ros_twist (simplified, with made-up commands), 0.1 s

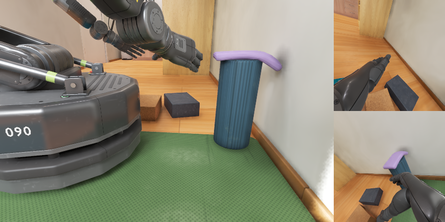R 368 -92 330, 0 90 -43, 100 -2 -5, 96, tips 15 -12 123, 21 106 124, 4 106 125, -13 107 122, -28 104 102. L 286 377 321, 74 -32 -59, -39 -92 2, 29, tips 60 -102 74, 27 -141 100, 4 -151 104, -18 -144 99, -39 -118 91. Camera 243 -662 372, 16 93 -34, 98 -17 0

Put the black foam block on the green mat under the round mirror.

right_twist: {linear: {x: 0.000, y: 0.000, z: 0.000}, angular: {x: 0.00, y: 0.00, z: 0.00}}
right_gripper: {position: 0.096}
right_thumb: {thumb_x: 0.000, thumb_y: 0.000, thumb_z: 0.000}
right_index: {index_x: 0.000, index_y: 0.000, index_z: 0.000}
right_middle: {middle_x: 0.000, middle_y: 0.000, middle_z: 0.000}
right_ring: {ring_x: 0.000, ring_y: 0.000, ring_z: 0.000}
right_little: {little_x: 0.000, little_y: 0.000, little_z: 0.000}
left_twist: {linear: {x: 0.006, y: -0.010, z: -0.004}, angular: {x: -0.09, y: 0.15, z: -0.13}}
left_gripper: {position: 0.029}
left_thumb: {thumb_x: 0.000, thumb_y: 0.000, thumb_z: 0.000}
left_index: {index_x: 0.000, index_y: 0.000, index_z: 0.000}
left_middle: {middle_x: 0.000, middle_y: 0.000, middle_z: 0.000}
left_ring: {ring_x: 0.003, ring_y: -0.001, ring_z: -0.010}
left_little: {little_x: 0.000, little_y: 0.000, little_z: 0.000}
